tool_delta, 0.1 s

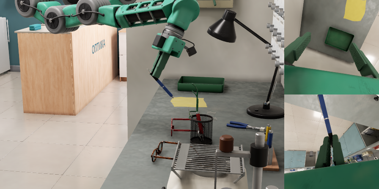R 33 320 1356, -41 89 -21, 43 -1 -90, 8. L 311 167 2295, 22 92 -31, -96 27 13, 104. Camera 608, 0 27 96, 100 1 0

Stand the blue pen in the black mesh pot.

R522492482490493484492 L500500500
